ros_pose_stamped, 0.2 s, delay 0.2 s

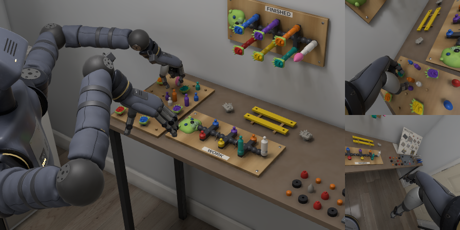R 433 -88 324, 0 0 -100, 100 0 0, 96, tips 15 -12 123, 21 106 124, 4 106 125, -13 107 122, -28 104 102. L 508 489 85, 0 -1 -100, -97 -26 0, 15, tips 15 -26 124, 15 -69 126, 6 -43 74, -10 -41 66, -21 -39 60. Base. Camera 485 -1261 1205, 1 81 -58, 100 -5 -7
right_pose: {position: {x: 0.4327, y: -0.0879, z: 0.3244}, orientation: {x: -0.707, y: -0.707, z: 0.000, w: 0.000}}
right_gripper: {position: 0.0960}
right_thumb: {thumb_x: 0.0149, thumb_y: -0.0120, thumb_z: 0.1231}
right_index: {index_x: 0.0211, index_y: 0.1056, index_z: 0.1242}
right_middle: {middle_x: 0.0039, middle_y: 0.1063, middle_z: 0.1253}
right_ring: {ring_x: -0.0126, ring_y: 0.1067, ring_z: 0.1216}
right_little: {little_x: -0.0282, little_y: 0.1044, little_z: 0.1022}
left_pose: {position: {x: 0.5079, y: 0.4892, z: 0.0852}, orientation: {x: 0.793, y: -0.609, z: 0.002, w: 0.004}}
left_gripper: {position: 0.0154}
left_thumb: {thumb_x: 0.0147, thumb_y: -0.0256, thumb_z: 0.1244}
left_index: {index_x: 0.0153, index_y: -0.0685, index_z: 0.1255}
left_middle: {middle_x: 0.0061, middle_y: -0.0434, middle_z: 0.0743}
left_ring: {ring_x: -0.0097, ring_y: -0.0406, ring_z: 0.0656}
left_little: {little_x: -0.0214, little_y: -0.0391, little_z: 0.0597}
base: {forward: 0.0000, left: 0.0000, turn_left: 0.000}

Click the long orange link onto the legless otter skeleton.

right_pose: {position: {x: 0.4325, y: -0.0883, z: 0.3243}, orientation: {x: -0.707, y: -0.707, z: 0.000, w: 0.000}}
left_pose: {position: {x: 0.5087, y: 0.4885, z: 0.0737}, orientation: {x: 0.794, y: -0.609, z: 0.000, w: -0.001}}
left_gripper: {position: 0.0151}
left_thumb: {thumb_x: 0.0148, thumb_y: -0.0257, thumb_z: 0.1244}
left_index: {index_x: 0.0147, index_y: -0.0689, index_z: 0.1256}
left_middle: {middle_x: 0.0057, middle_y: -0.0437, middle_z: 0.0742}
left_ring: {ring_x: -0.0097, ring_y: -0.0407, ring_z: 0.0652}
left_little: {little_x: -0.0209, little_y: -0.0389, little_z: 0.0591}
